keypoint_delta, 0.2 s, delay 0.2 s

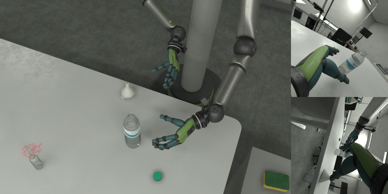R 59 1111 858, -73 50 -46, 50 -6 -86, 96, tips 15 -12 123, 21 106 124, 4 106 125, -13 107 122, -28 104 102. L 44 1044 561, -94 25 24, 26 4 96, 96, tips 15 12 123, 21 -106 124, 4 -106 125, -13 -107 122, -28 -104 102. Camera 1930, -1 83 56, 100 1 0

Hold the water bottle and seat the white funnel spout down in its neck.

R474501505501500493506500496t500500500i500500500r500500500 L478517506489488488501491496t500489503i500506502m500505500r500504500l500502501
